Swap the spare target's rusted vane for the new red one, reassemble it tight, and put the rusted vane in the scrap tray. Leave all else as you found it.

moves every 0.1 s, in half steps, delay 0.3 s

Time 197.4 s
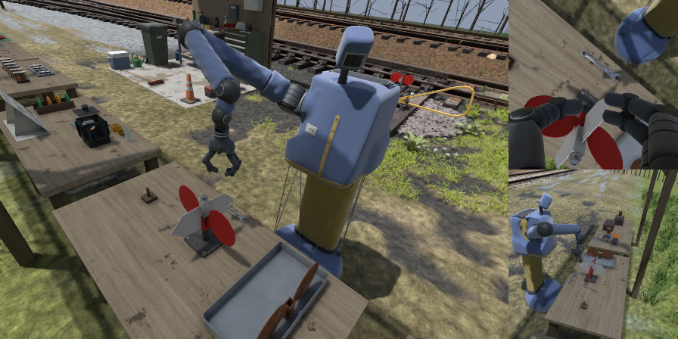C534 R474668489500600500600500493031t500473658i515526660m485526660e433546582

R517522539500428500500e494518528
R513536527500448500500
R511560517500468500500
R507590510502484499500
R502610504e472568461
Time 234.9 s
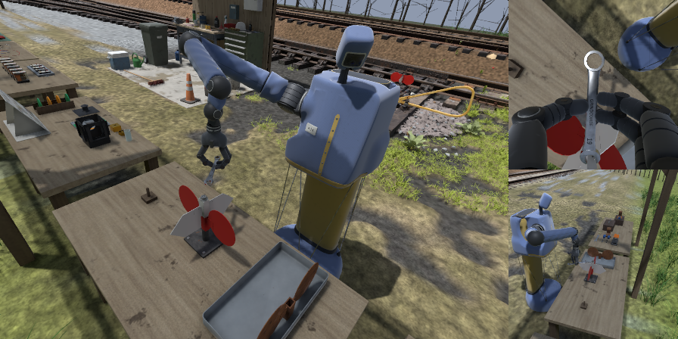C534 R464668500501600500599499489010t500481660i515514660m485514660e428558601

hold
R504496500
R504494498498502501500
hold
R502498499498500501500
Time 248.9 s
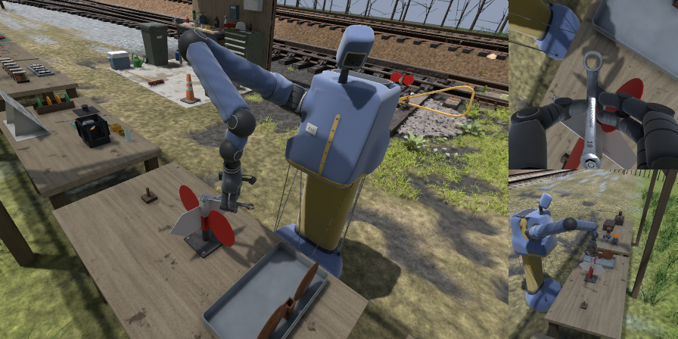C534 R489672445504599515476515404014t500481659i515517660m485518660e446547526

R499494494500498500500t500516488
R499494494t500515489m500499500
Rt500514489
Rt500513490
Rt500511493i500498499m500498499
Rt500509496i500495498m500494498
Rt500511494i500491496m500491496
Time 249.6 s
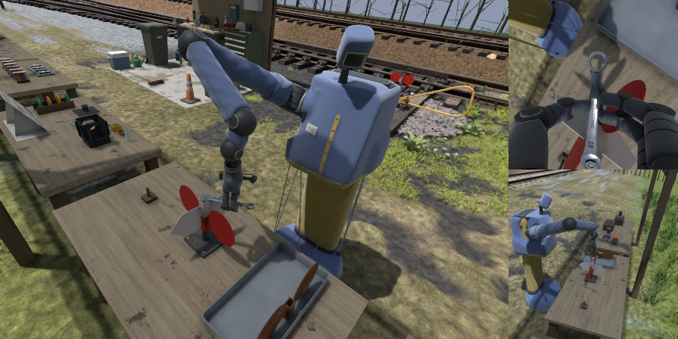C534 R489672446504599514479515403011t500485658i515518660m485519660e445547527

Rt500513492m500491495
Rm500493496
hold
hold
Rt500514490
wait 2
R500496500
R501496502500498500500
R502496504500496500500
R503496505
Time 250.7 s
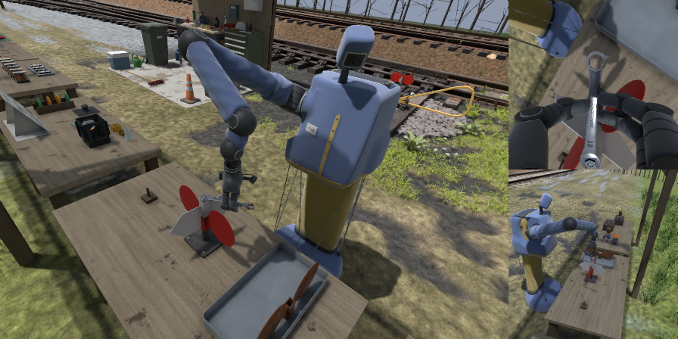C534 R489672446504599515479515403010t500483660i515516659m485516660e446547527

hold
R501496502500498500500
hold
hold
R514496502
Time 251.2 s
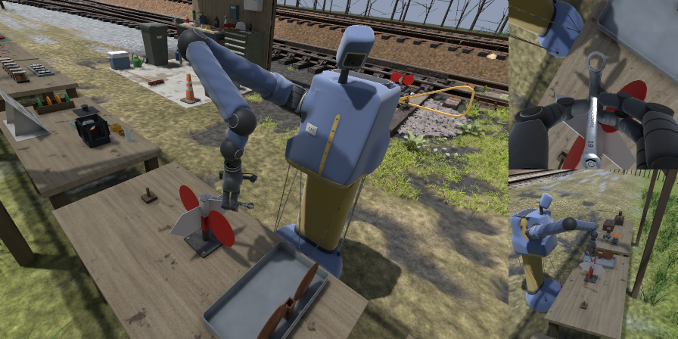C534 R489672446504599514481515403010t500484660i515517659m485517660e445547528

R523496502
R530496503
R530496501
R530494501
R526490503
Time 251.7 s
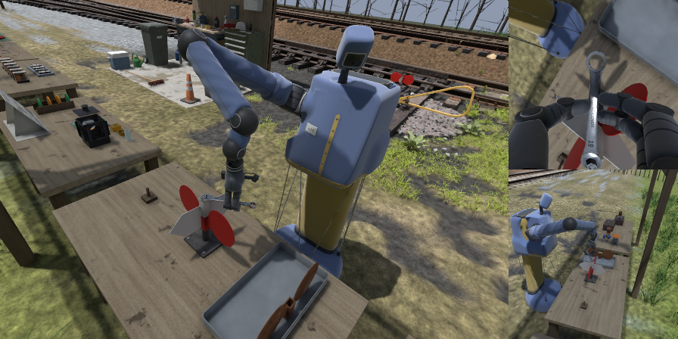C534 R492672447504599514481515403010t500484660i515517659m485517660e445547527

R524472504e510484502
R521454503500498500500e513472509
R518446509498488501500t500514490i500493498m500493497e514466515
R510452520498474501500e511466522
R498470537498456501500e504470531
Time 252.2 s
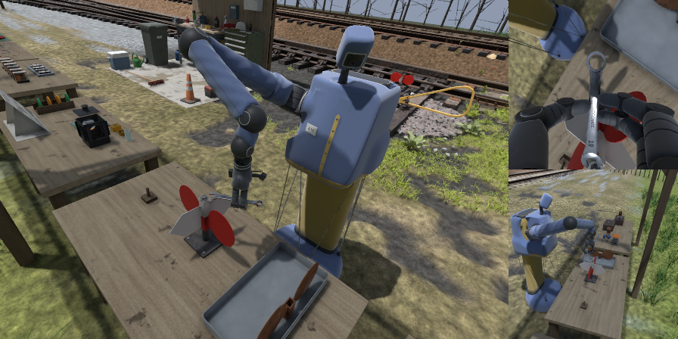C534 R498668447504599514481515403010t500484659i515517659m485517660e447545526

R488486548498440501500e498474541
R481494561496424502500t500512491i500491495m500490494e493478553
R478496569496412500500e486478567
R476496574497406499500e483482578
R476496574497406499500e479490584
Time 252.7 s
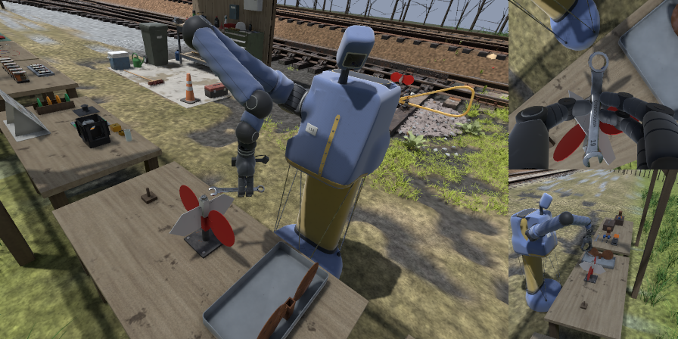C534 R497661456498599512518512402010t500486658i515519662m485519662e449536533

R476496572496406497500t500510494i500489494m500488494e477496594
R476496572498406496500e474502600
R476496570498408496500e474510600
R476496568500410496500e474518602
R477496567501412497500e477522598
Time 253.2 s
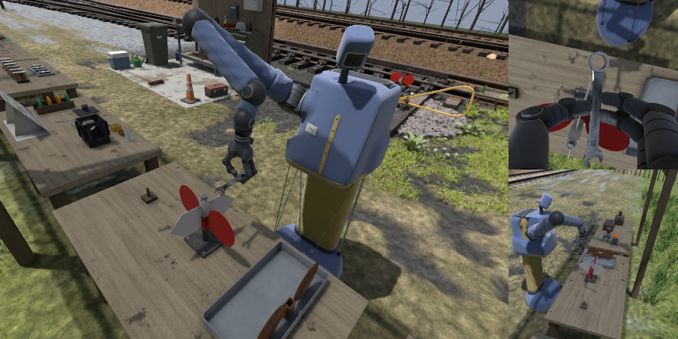C534 R490661475494600504586507450010t500487657i515519662m485520662e445532555

R476498565501414497500e479524597
R477498563503416496500e482524594
R477500563503416496500e484530590
R481518556504426498500e482534571
R485540546504438498500e479540544
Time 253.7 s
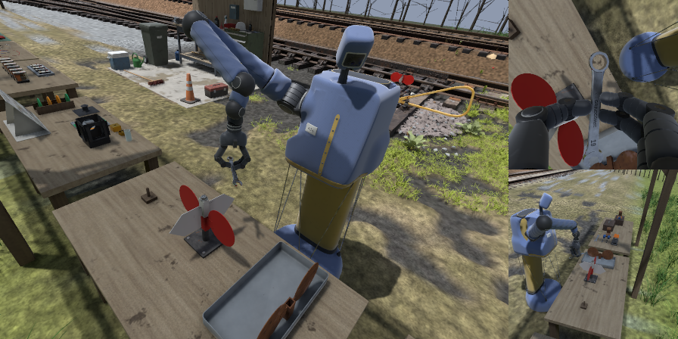C534 R483661493497600499596503528010t500486657i515519662m485519662e439536581

R491574527502458499500e471552510
R497606513502480499500e464564477
R500624504e462572459
R502626499e462578454
R503626501e464582455
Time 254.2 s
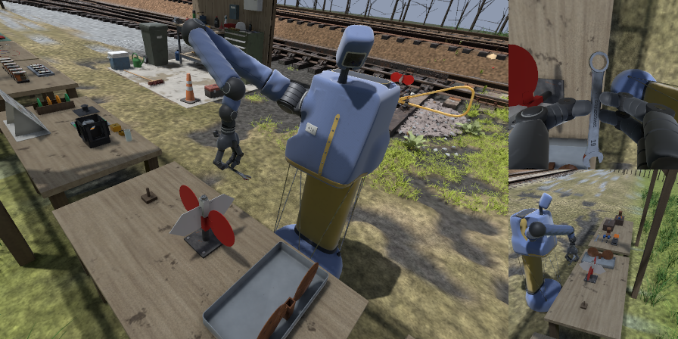C534 R479673505500600500567500574010t500486657i515519662m485519662e434545595

R504626500t500510495i500489493m500488493e467586456
R503620501e470586461
R502614499e474584466
R502598499e473594486
R504582500e473610509
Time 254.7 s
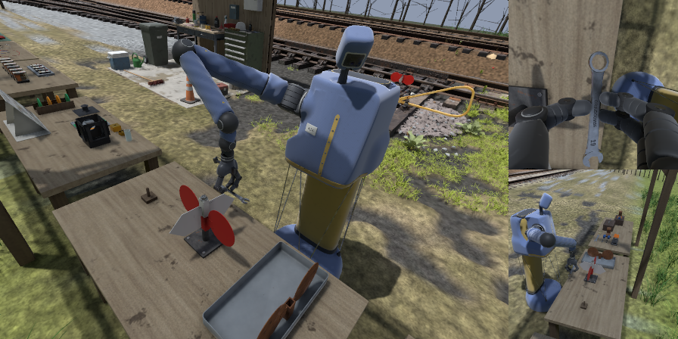C534 R478708505500600501566499575010t500486658i515519661m485519662e425564580

R502554499e480596519
R503534501t500512492i500491496m500490495e487566520
R502518499e492546520
R504514498e494542519
R502508499498500501500e496528515
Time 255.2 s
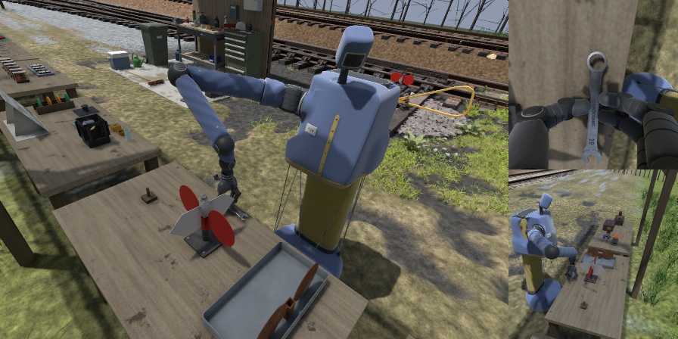C534 R478730505500600501566499575010t500485660i515517660m485518660e419588575

R502502499
hold
hold
Rt500511492i500492496m500491495
Rt500505496i500496498m500496498
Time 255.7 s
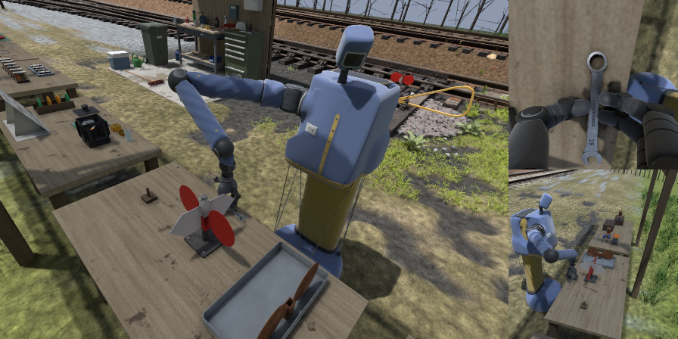C534 R478733505500600500566500575010t500485660i515518660m485518660e418596577

R503496501t500499500i500501500m500501500
Rt500498500i500502500m500502500
Rt500497500i500504500m500504500
Rt500492500i500506500m500506500
R504498500t500490500i500506500m500506500
Ri500504500m500503500
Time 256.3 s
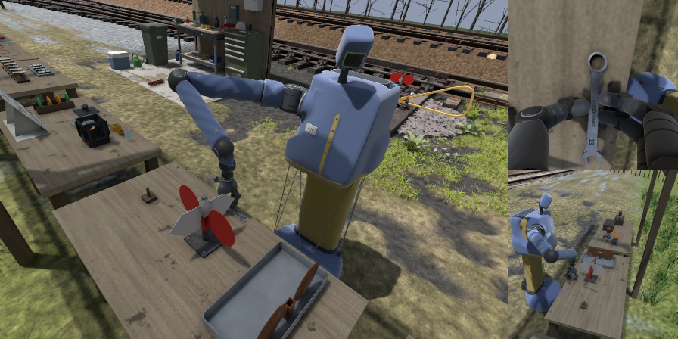C534 R478733505500600500566500575011t500484659i515518660m485518660e418596577

hold
hold
Rt500500499
hold
hold
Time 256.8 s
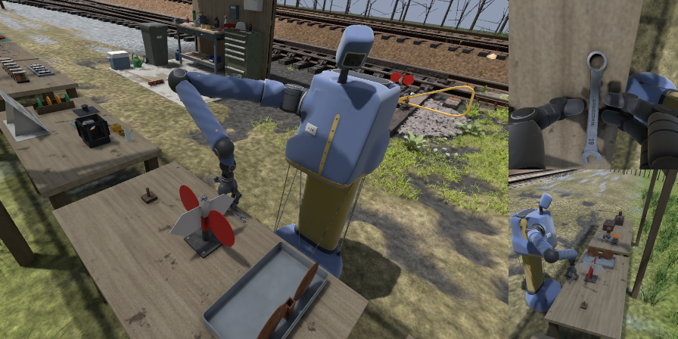C534 R479733505500600500566500575028t500474659i515525660m485524661e418596577

R503496501
R503494501
R502484499
R502470499
R502452499
R503438501t500499501i500501500m500502500
R495418507t500490501i500510500m500510500e508448538
R487404515t500487507i500518512m500518512e510440557
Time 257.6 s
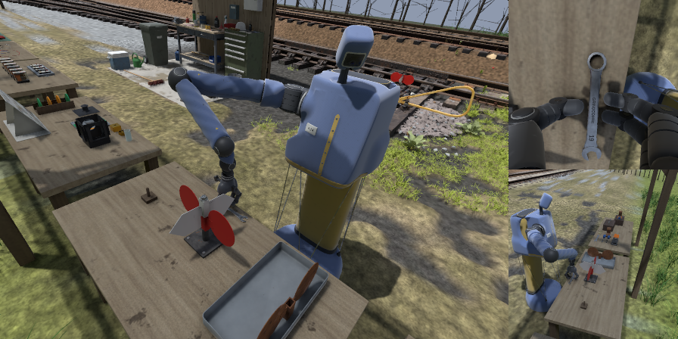C534 R479730505500600500566500575028t500474658i515525660m485524661e418594578

R477392525t500483515i500515514m500515514e515442580
R468392534t500487515e517452598
R462392536i500505506m500505506e521458601
R463394538t500495503e524464598
R464394536t500497501e526468592
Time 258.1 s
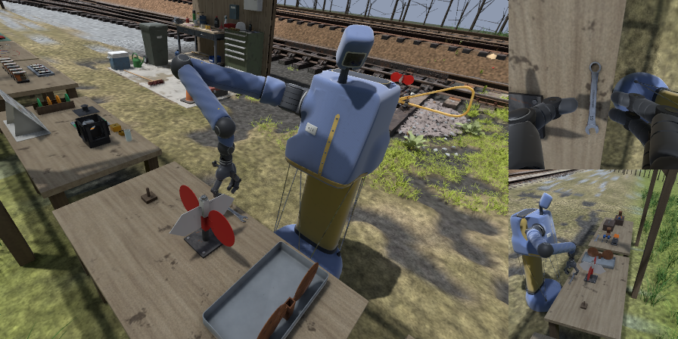C534 R476708508500600499566501575057t500461666i515540670m485540670e420581590

R464396536t500500499i500501501m500501501e527476587
R464400536e526482581
R468406534e525486568
R475422526e524478548
R482446518e522472531
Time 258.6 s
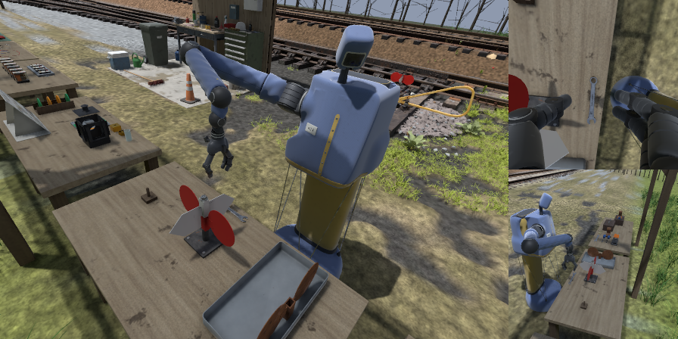C534 R465681518500600499566501575072t500451676i515546676m485545676e427571615

R491470509e515476517
hold
R502496499
hold
hold
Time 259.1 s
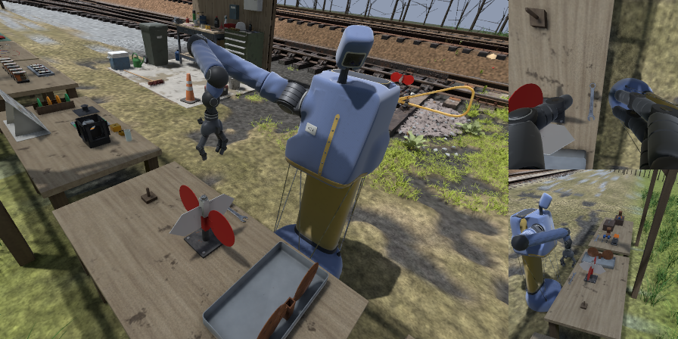C534 R459664524500600499567501575070t500453675i515546677m485546677e433564627

hold
hold
hold
hold
hold
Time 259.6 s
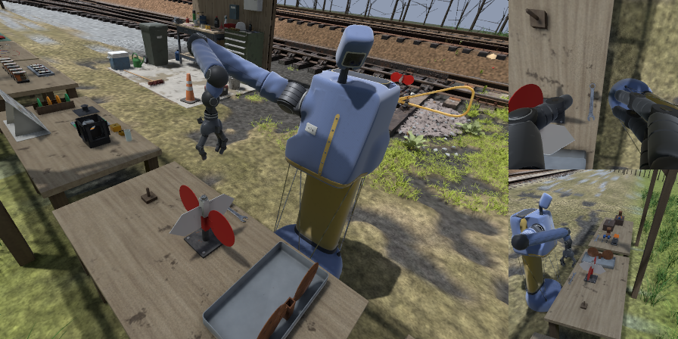C534 R459664524500600500567500575070t500453675i515546677m485546677e433563627

hold
hold
hold
hold
hold
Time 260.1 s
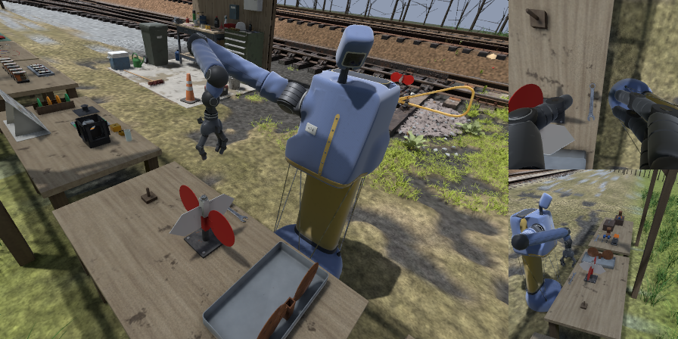C534 R459664524500600500566500575070t500453675i515546677m485546677e433563627

done
